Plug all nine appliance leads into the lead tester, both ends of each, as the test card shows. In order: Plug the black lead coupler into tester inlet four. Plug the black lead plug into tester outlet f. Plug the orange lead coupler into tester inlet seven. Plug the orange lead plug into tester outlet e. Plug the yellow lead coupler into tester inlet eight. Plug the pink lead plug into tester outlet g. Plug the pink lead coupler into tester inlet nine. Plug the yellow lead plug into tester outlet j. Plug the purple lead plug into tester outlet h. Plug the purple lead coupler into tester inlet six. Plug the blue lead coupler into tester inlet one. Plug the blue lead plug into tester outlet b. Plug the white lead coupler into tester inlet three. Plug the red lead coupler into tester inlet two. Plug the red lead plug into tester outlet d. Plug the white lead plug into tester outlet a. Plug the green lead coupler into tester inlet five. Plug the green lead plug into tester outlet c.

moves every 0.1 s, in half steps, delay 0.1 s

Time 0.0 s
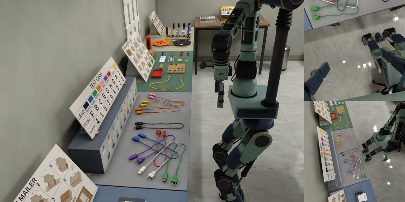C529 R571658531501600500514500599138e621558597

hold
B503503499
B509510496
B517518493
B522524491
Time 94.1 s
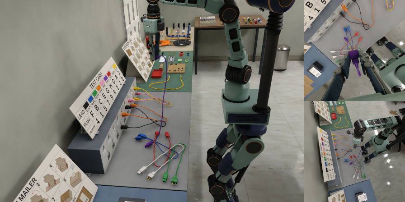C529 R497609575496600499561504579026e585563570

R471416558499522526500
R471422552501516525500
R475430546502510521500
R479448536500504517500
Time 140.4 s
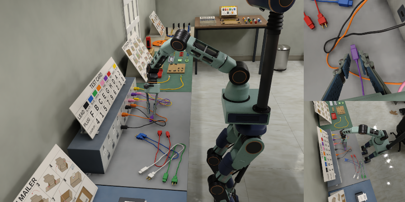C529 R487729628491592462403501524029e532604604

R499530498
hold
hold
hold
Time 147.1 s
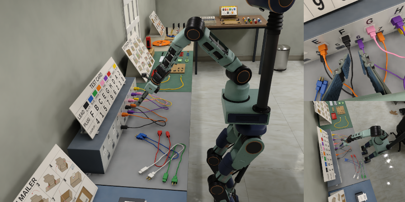C529 R469706625440579514527503596027e549582574

R532494383495528504500e557494386
R530500377493528494500
R526510379492528484500
R523524376491528478500
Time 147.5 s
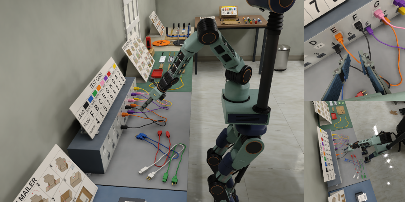C529 R477704601441577524545507589027e560580552

R507548395493526475500
R491574420493520475500
R480580454494512479500
R479566484495504487500
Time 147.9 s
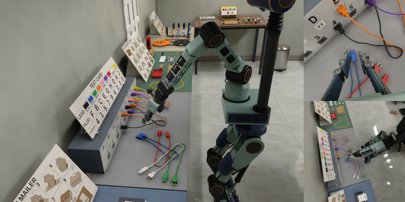C529 R479714578461587529562502578027e560584546

R487538499495500493500
hold
hold
hold
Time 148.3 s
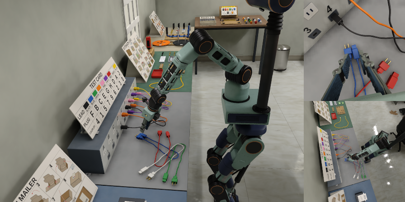C529 R476724576468590528564499577027e551590548

hold
hold
R514512497497500497500
R527524492493500492500
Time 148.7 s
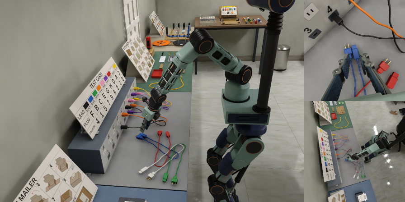C529 R477724576468591527564500577027e551590548

R529536493491500486500
R525544493489500487500
R514544497493500492500
R506536498
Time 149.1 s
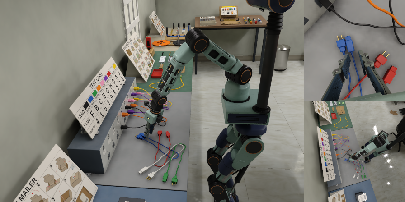C529 R483732575475595521564500577027e547591554

R496520495
R491506493
R488500496
R488500502
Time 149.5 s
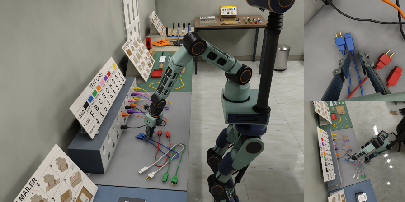C529 R482736574476595521564500577027e544594554

R486500509
R485500512
R483500513
R482502513
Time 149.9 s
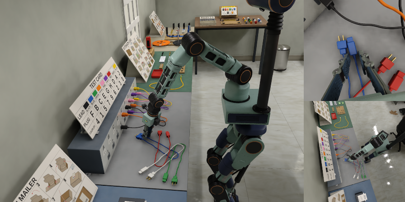C529 R479736575476595520564500577027e542595556

R483500513
R485500512
R489500511
R491500505
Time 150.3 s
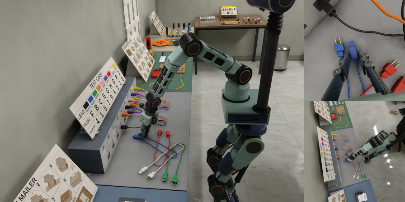C529 R475736578476595520564500577027e540596559

hold
hold
hold
R501500502
R499500503
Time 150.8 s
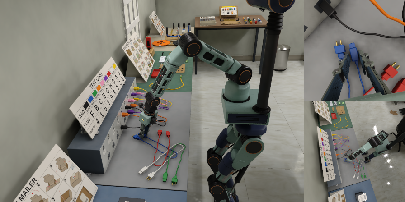C529 R474736579476595520564500577027e540596559

R493500505
R493500505
R497500503
hold
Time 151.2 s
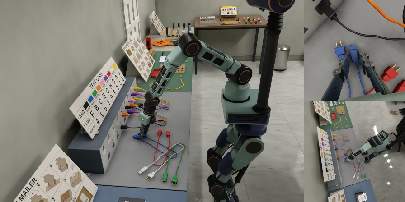C529 R473736579476595520564500577027e539597560

hold
R500500500500500500473
hold
hold
